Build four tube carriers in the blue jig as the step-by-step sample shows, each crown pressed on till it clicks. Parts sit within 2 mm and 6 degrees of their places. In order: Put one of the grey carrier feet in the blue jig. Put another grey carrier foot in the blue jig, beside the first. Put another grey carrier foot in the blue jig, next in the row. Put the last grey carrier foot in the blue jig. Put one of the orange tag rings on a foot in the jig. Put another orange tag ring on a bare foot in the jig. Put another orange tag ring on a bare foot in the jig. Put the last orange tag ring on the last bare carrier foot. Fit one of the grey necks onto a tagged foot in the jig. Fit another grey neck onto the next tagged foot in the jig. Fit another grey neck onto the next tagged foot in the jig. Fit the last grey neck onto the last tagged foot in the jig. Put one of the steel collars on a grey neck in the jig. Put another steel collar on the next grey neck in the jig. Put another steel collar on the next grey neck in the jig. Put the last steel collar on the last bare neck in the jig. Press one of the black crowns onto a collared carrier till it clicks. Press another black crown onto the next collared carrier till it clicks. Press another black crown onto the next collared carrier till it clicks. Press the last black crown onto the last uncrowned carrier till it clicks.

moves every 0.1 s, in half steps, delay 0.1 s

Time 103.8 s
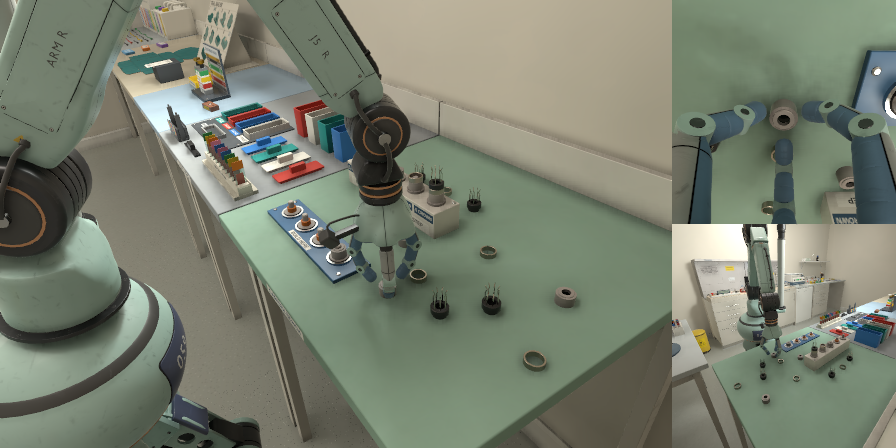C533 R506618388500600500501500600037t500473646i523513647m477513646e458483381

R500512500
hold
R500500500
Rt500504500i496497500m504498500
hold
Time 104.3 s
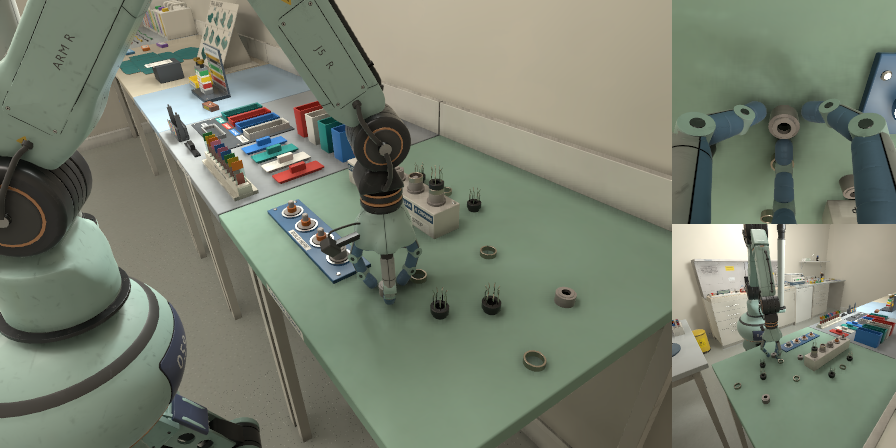C533 R506621388500600500501500600037t500473646i523513647m477513646e460485381

Rt500504500i495497500
Rt500504500i495498500m504498500
Rt500504500i495498500m503498500
Rt500504500i495497500m503498500
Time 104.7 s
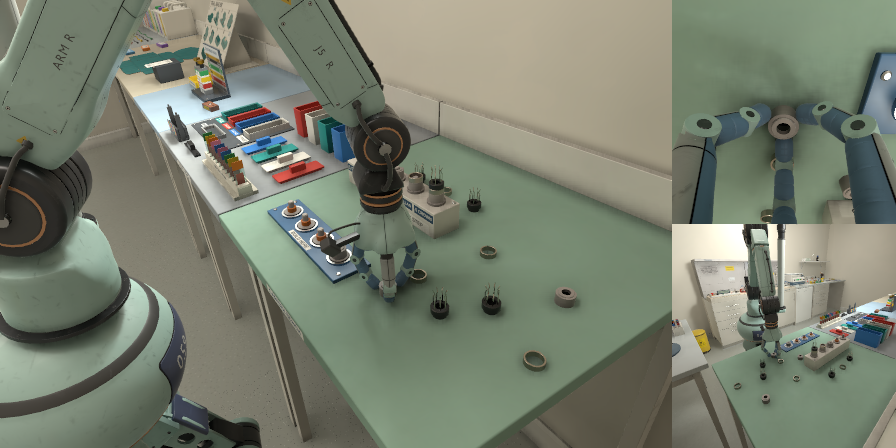C533 R506621388500600500501500600026t500479646i518510647m481511646e460485381

Rt500500501i499499499m500499500
Rt500503498i495497497m504497498
Rt500506497i491495495m509495496
Rt500509495i489493494m511494494
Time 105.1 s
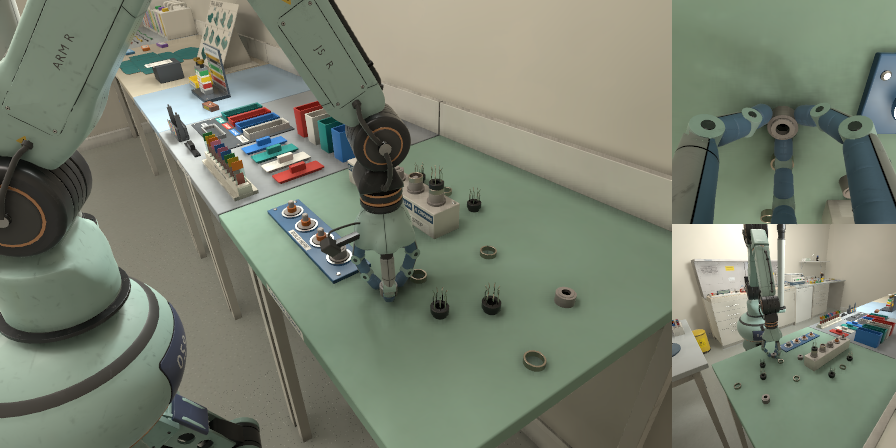C533 R506620388500600500501500600024t500480647i516509646m482510646e460485381

Rt500508497m511495495
R500490502t500508497i490494495
R497478506
R486470518
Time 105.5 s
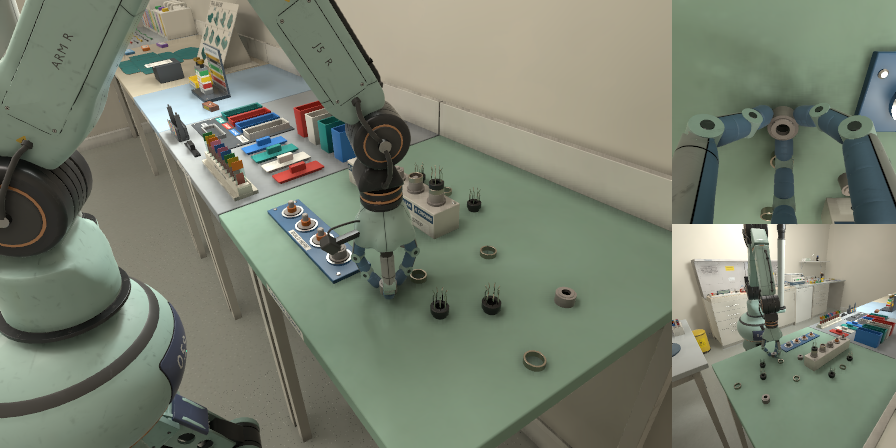C533 R506619388500600500501500600022t500480646i516509646m483510646e460485381

R475466534
R461466553
R452468566
R449472572
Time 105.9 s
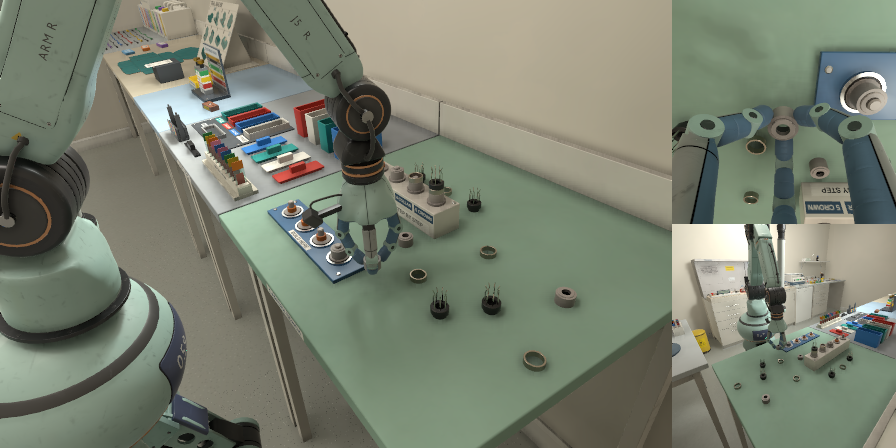C533 R500612397500600500501500600022t500480646i516509646m483510646e452479384

R447476573
R447480571
R447484571
R452490566
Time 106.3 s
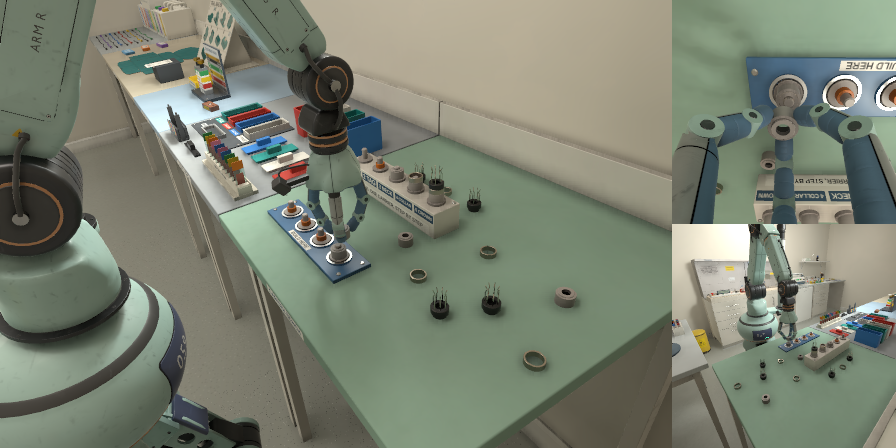C533 R488607413500600499501501600022t500481646i516509646m483510646e443475388

R458498557
R471506541
R482512527
R491508513
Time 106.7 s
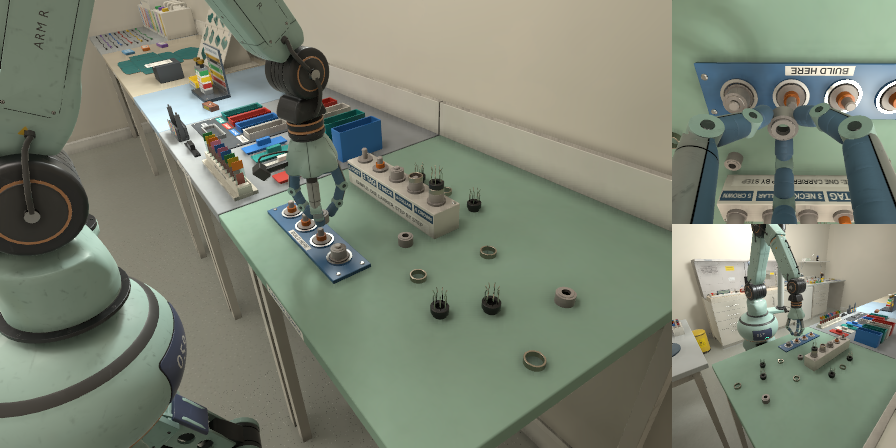C533 R481607424500600499501501600022t500481646i516509646m483510646e440474393

R497502504
hold
hold
R494524497507500485500
R489544496513500474500
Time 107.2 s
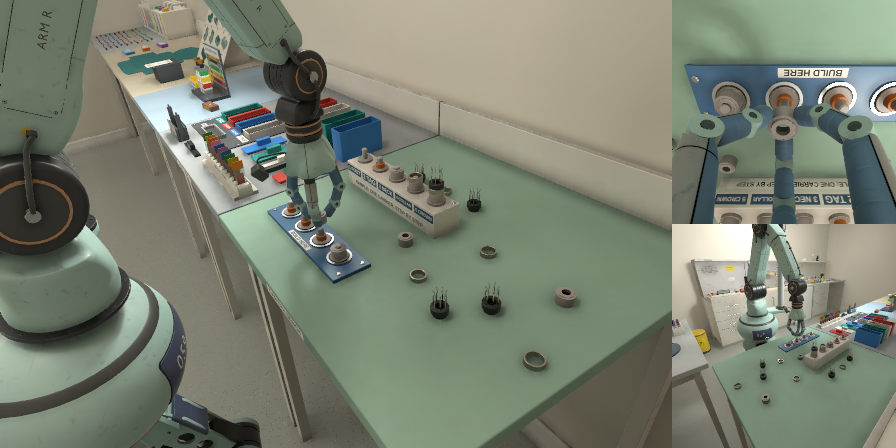C533 R480608425500600500501500600022t500481646i516509646m483510646e440475394

R488534498510500482500
R496516501
R504508503
R509504504500500502500
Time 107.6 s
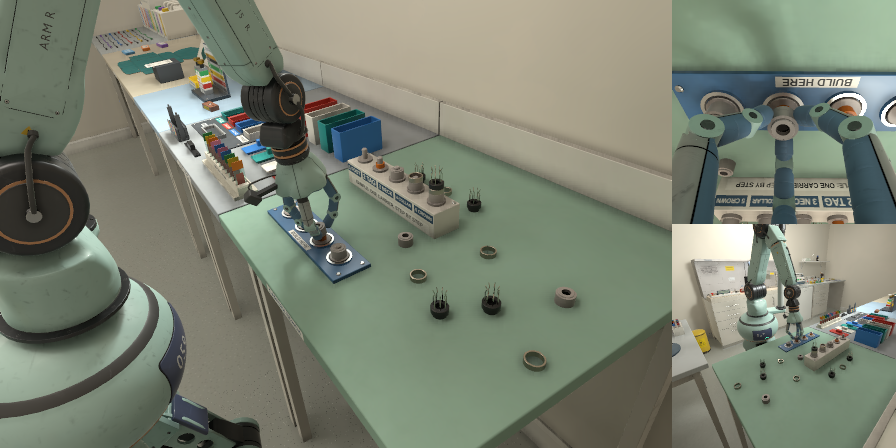C533 R478614424513599506500494600022t500481646i516509646m483510646e441475395

R509504504493500513500
R506506503487500524500
R502506502492500519500
hold
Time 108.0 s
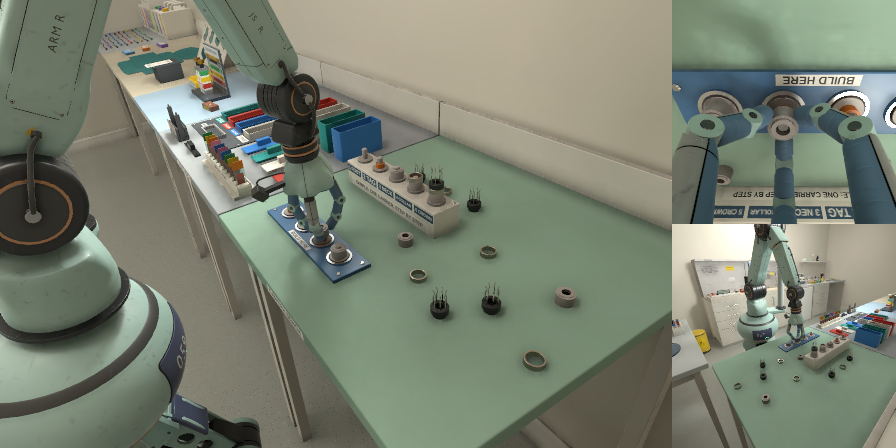C533 R480616425503600501501499600022t500481646i516509646m483510646e444478397

R498502498
hold
hold
hold
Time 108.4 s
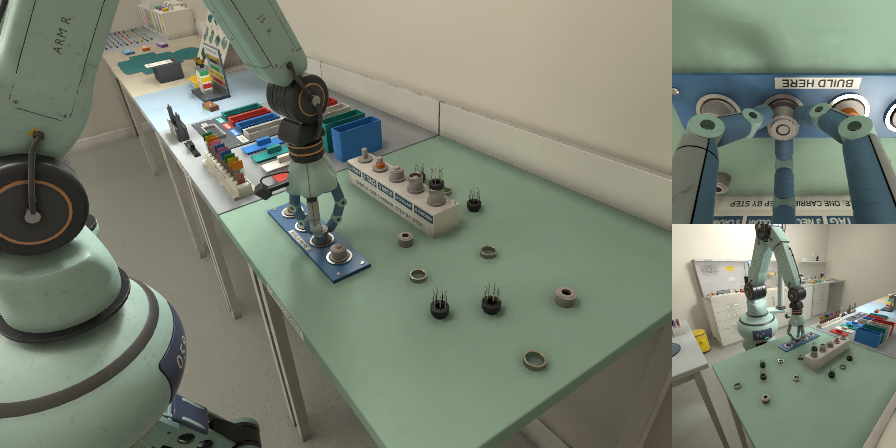C533 R480616425500600500501500600022t500481646i516509646m483510646e445479397

R498506500m509494496
R498510500t500506498i493496497m507495497
R500508500t500502499i497499499m502498499
Rt500499500i501500500m499501500
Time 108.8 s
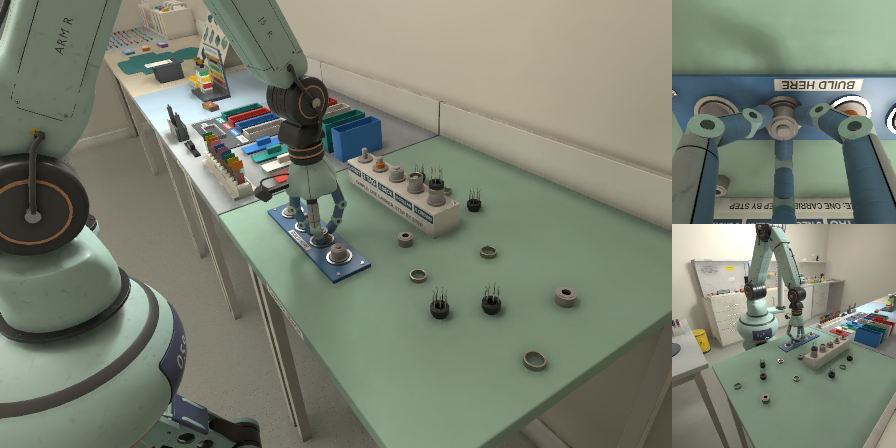C533 R479617425500600500501500600022t500480646i516509646m483510646e446479398

Rt500497500i503501500m497502500
Rt500495500i504502500m496503500
Rt500494500i507504500m495503500
Rt500496500i505503500m497502500
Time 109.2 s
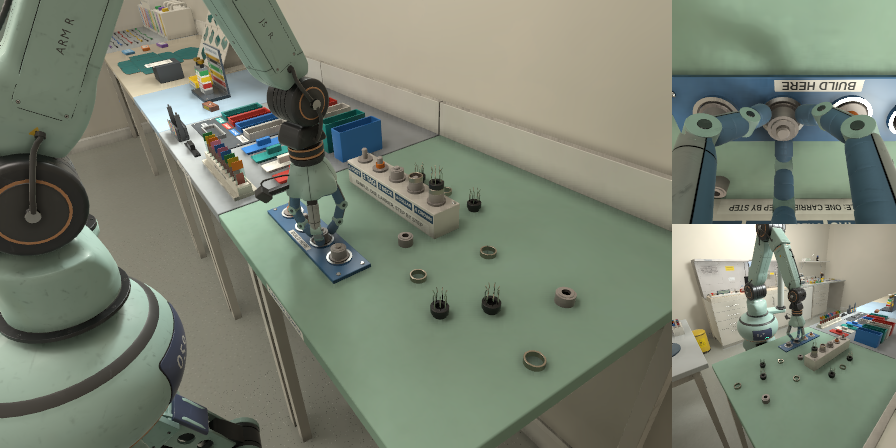C533 R479618425500600500501500600028t500478646i518510646m480511646e446479398

hold
R500496500
R500482500
R502466498
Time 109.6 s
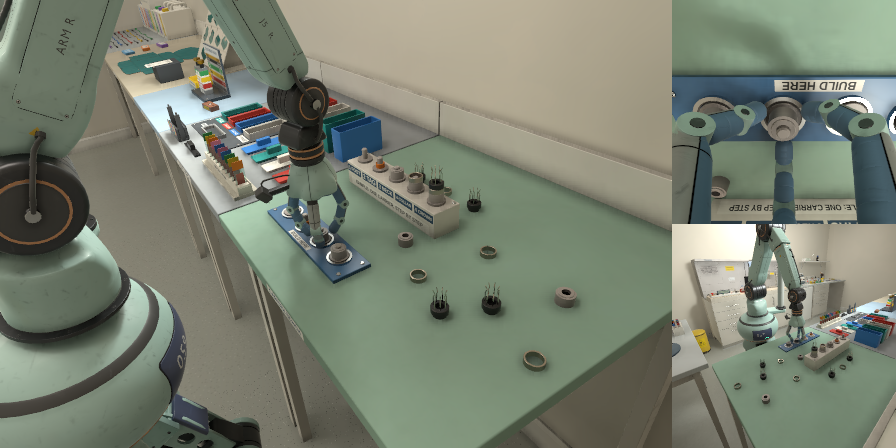C533 R479617425500600500501500600036t500474646i523513646m477513646e446479398

R521454488
R543450476
R569458463
R587474450
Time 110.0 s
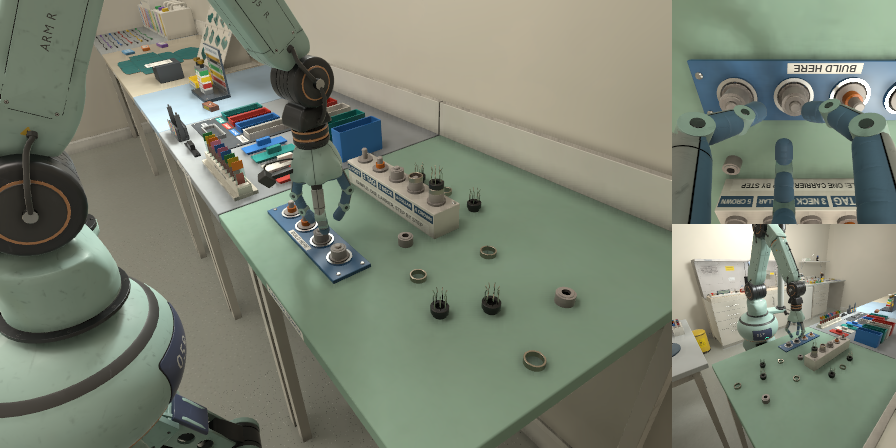C533 R484608422500600501501499600037t500474646i523513646m477513646e442475393

R596488448
R598496446498500500500
R598500446
R598504446
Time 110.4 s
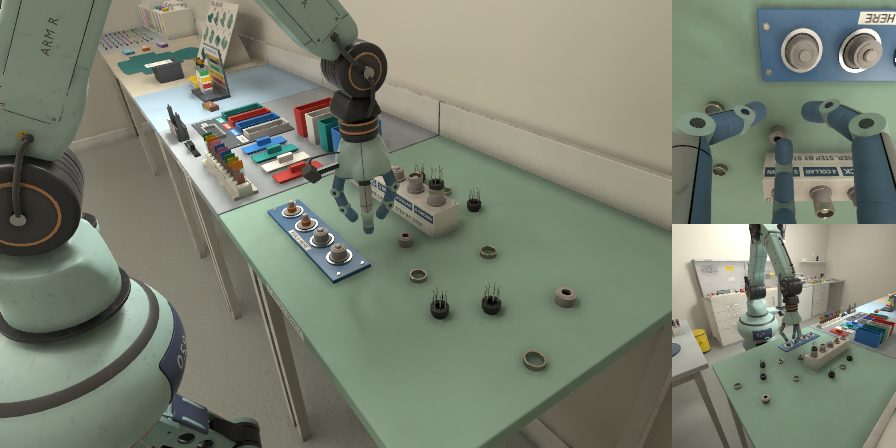C533 R504604411500600501501499600037t500474646i523513646m477513646e449479389

R596508448
R594510447
R596512446
R596514446
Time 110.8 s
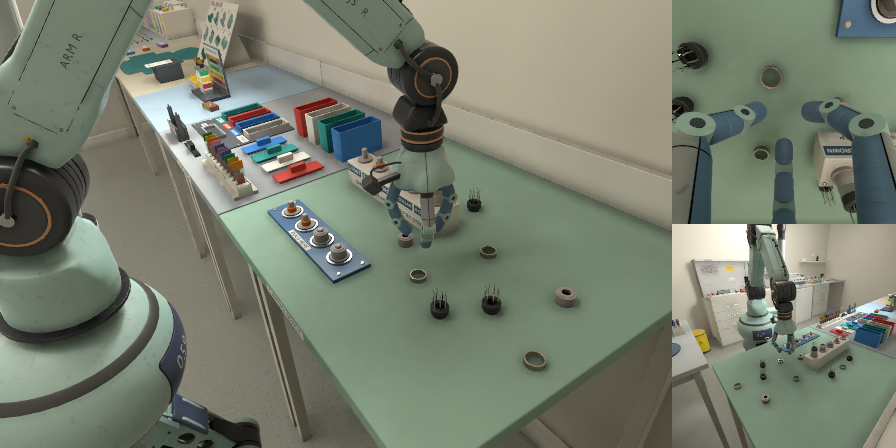C533 R525606399499600500501500600037t500474646i523513646m477513646e462487385

R596516446
R594516447
R596516448
R593518451
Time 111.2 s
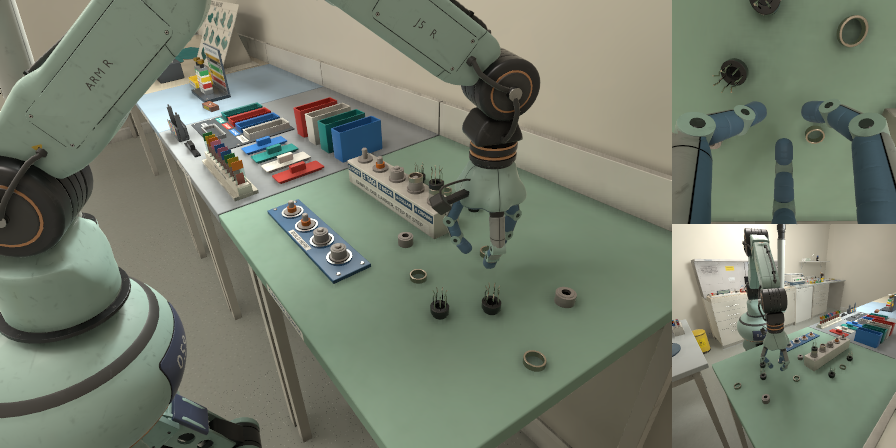C533 R547609387499600500501500600037t500474646i523513646m477513646e474500380

R585518453
R573516459
R555512470
R539508479
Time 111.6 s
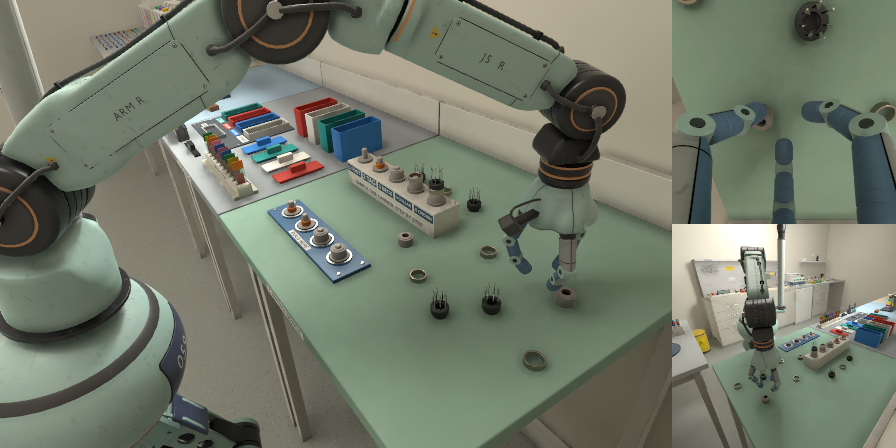C533 R565612377499600500501500600037t500474646i523513646m477513646e485517375

R520504490
hold
hold
hold
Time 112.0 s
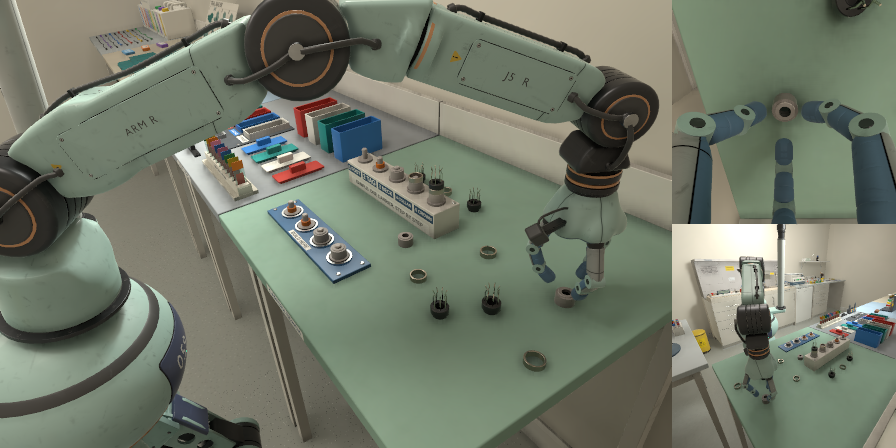C533 R571614374500600500501500600037t500474646i523513646m477513646e488524374

R500518500
R500536500
R500536500
R500524502
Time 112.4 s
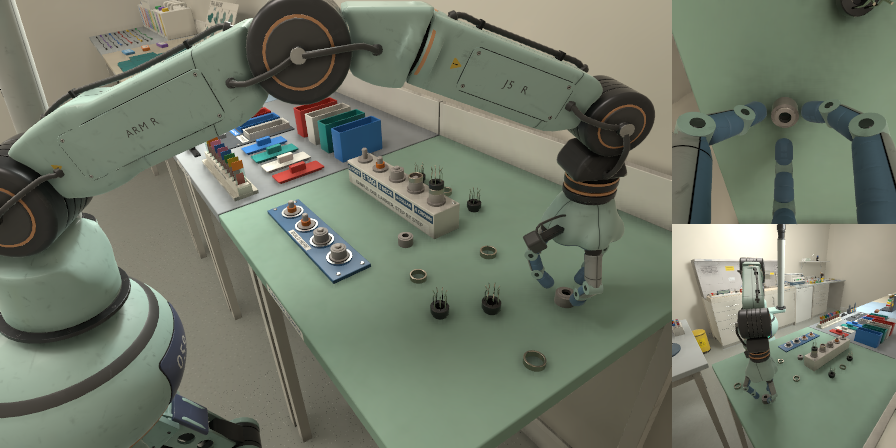C533 R570617374500600500501500600037t500474646i523513646m477513646e489525374

R500512502
R500504500
hold
Rt500504500i496498500m503498500
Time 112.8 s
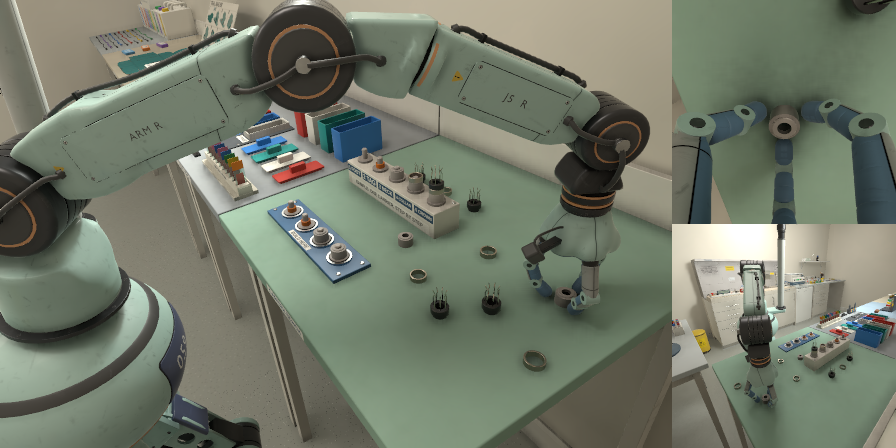C533 R571621374500600500501500600037t500474646i523513646m477513646e489527374

hold
Rt500504500
Rt500504500i496498500m503498500
Rt500504500i496498500m503498500
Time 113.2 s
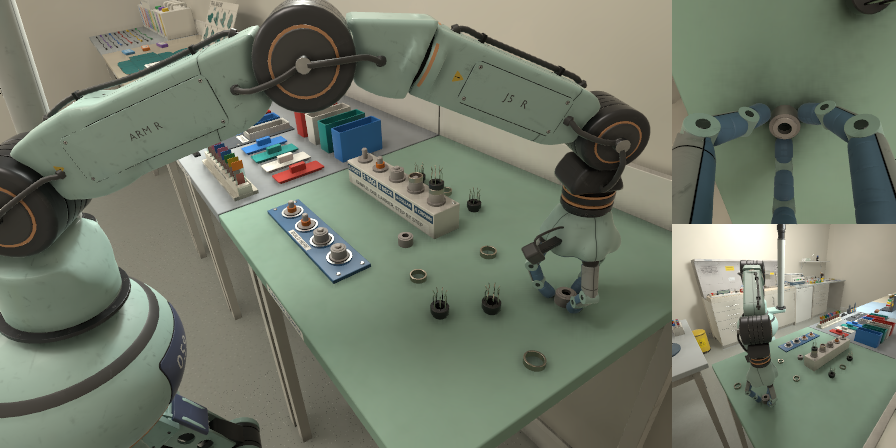C533 R570621374500600500501500600029t500478646i520511646m480511646e489527374

Rt500504500i496498500
Rt500502500i498499500m503498500
Rt500501500i498498499m501500500
Rt500504498i494496497m505497498
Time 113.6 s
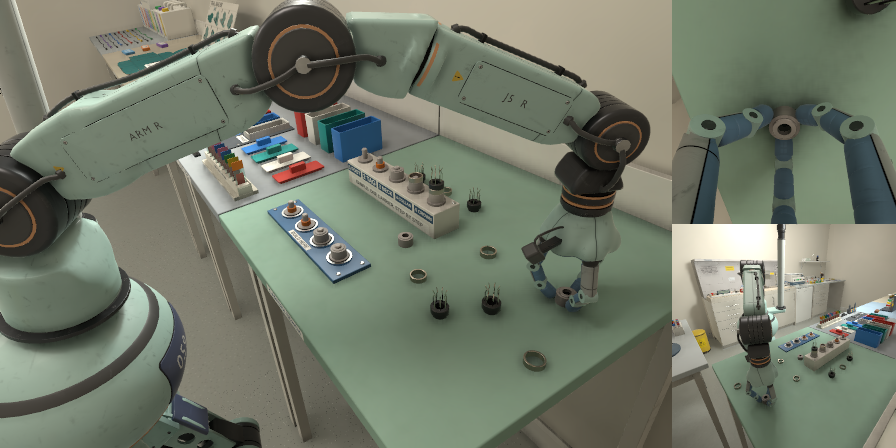C533 R570621374500600500501500600024t500480647i517511647m482510646e489527374

Rt500507497i490494495m509495496
R498494502t500509496i489493494m511494495
R495482503
R481476513t500506497i492495496m508496496
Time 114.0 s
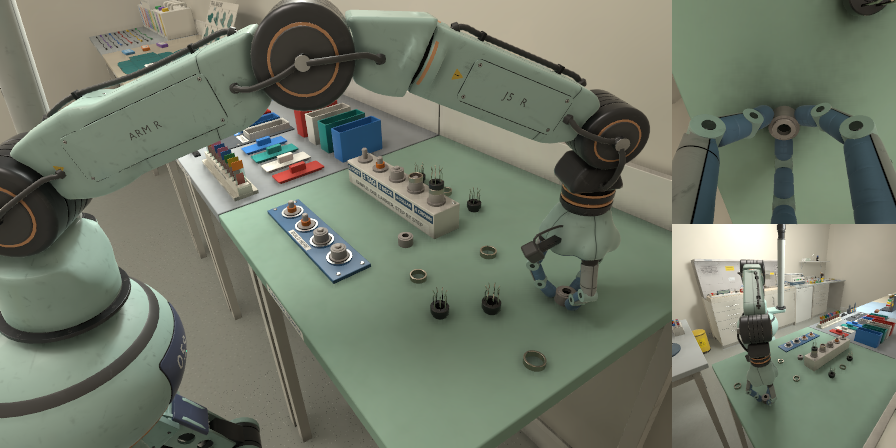C533 R570620374500600500501500600022t500481646i516510646m483510646e489527374

R460478527t500505498i493496497m506497497
R439480541
R421482552
R411486558i493495497m507496497
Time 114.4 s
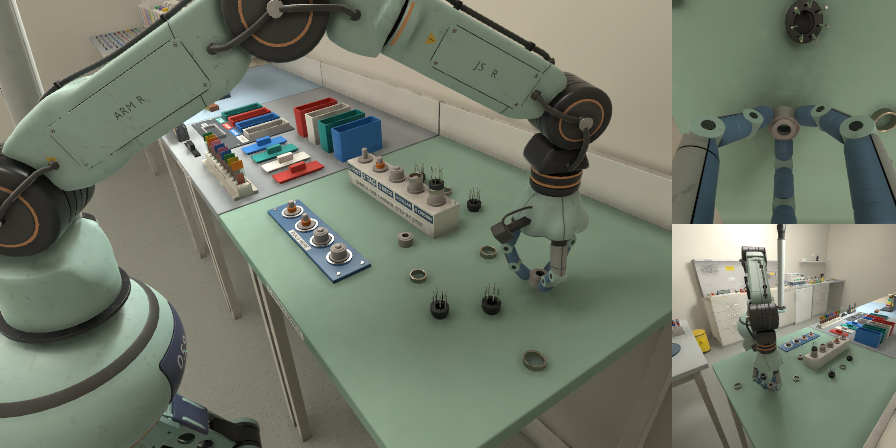C533 R560615381501600500501500600023t500481646i516510646m483510646e484515377

R411488560t500507497i492495496m508495496
R409488560i491494496m509495496
R409490558t500508497i490494495m510495495
R411492558
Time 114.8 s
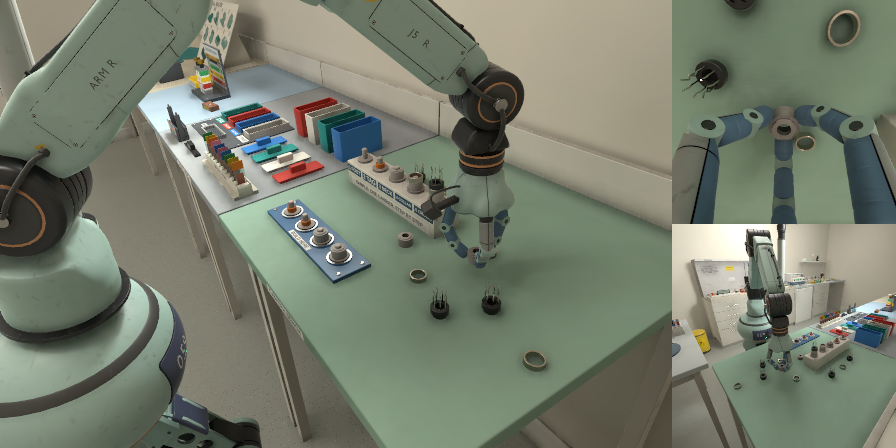C533 R540612394501600500501500600022t500481646i516510646m483509646e473498383

R409492560
R409492560m509495496
R409492560
R411492560
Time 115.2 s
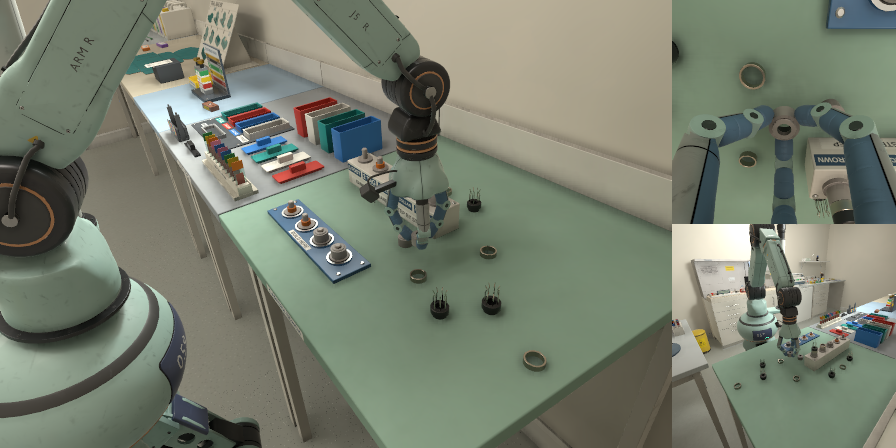C533 R520611407501600500501500600022t500481646i516510646m483510646e462488389

R411492560t500507497i491494496m508495496
R409494560t500508497i490494495m509494496
R409494560
R409494560
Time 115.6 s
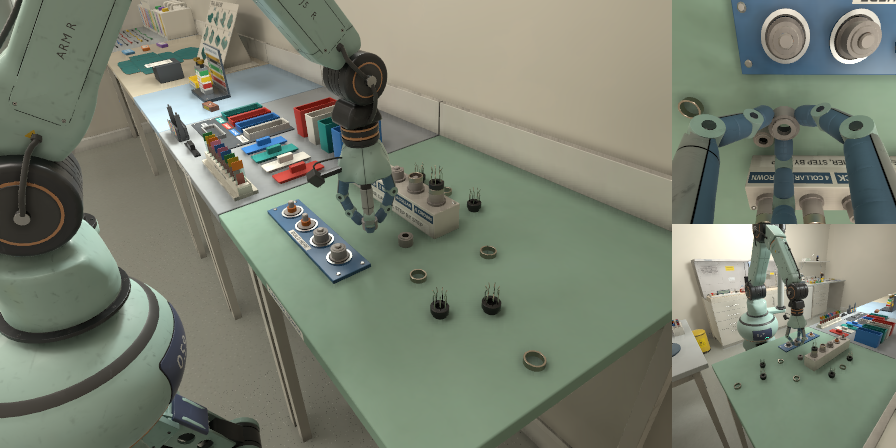C533 R500609420501600500501500600022t500481646i516510646m483509646e452481393

R409494560
R415496557
R423496550
R437496541
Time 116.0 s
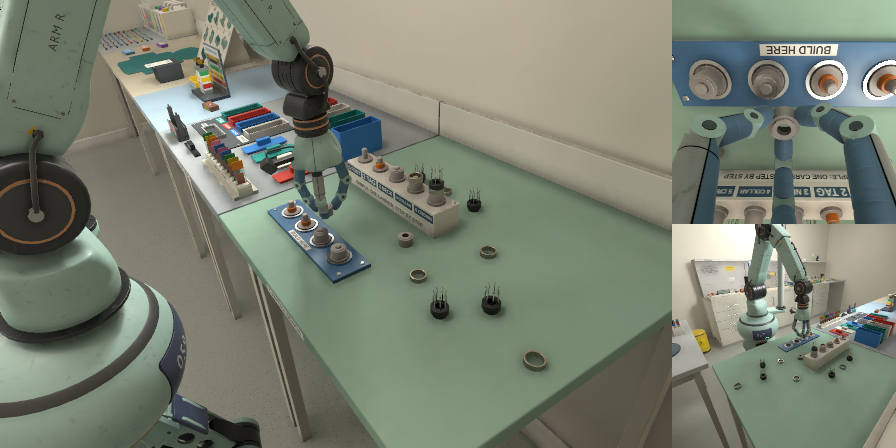C533 R481608433501600500501500600022t500481646i516510646m483509646e442477397

R455496530
R472498519t500506497i492495496m508496496
R488500508t500505497i494495497m506497497
hold
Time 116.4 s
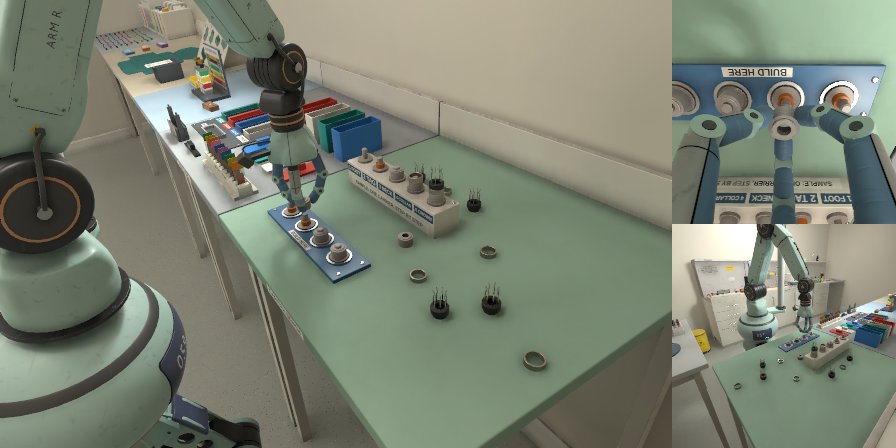C533 R472608439501600500501500600022t500481646i516510646m483509646e438475400

hold
Ri494496497
R498512498504500493500
R495536495508500479500
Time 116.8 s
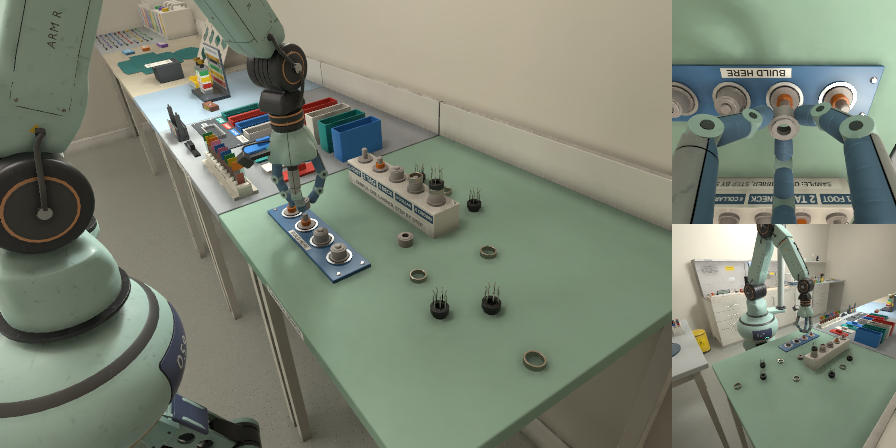C533 R472608438501600500501500600023t500481646i517509646m483509646e438475400

R490540498511500478500
R491524502508500489500t500506498i492495497m507496497
R500512502i493496497m506496497
R508506502
